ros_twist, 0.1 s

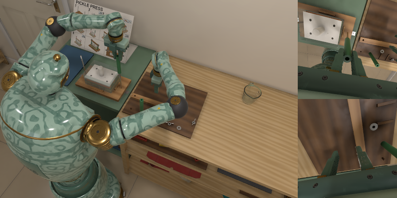R 538 -239 110, -1 0 -100, -98 -18 1, 42. L 481 -27 268, -1 1 -100, 15 -99 -1, 19. Base. Camera -196 -614 1123, 51 30 -81, 53 -85 2

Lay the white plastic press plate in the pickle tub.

right_twist: {linear: {x: 0.000, y: 0.000, z: 0.000}, angular: {x: 0.00, y: 0.00, z: 0.00}}
right_gripper: {position: 0.042}
left_twist: {linear: {x: 0.000, y: 0.000, z: 0.000}, angular: {x: 0.00, y: 0.00, z: 0.00}}
left_gripper: {position: 0.000}
cmd_vel: {linear: {x: 0.000, y: 0.000}, angular: {z: 0.00}}
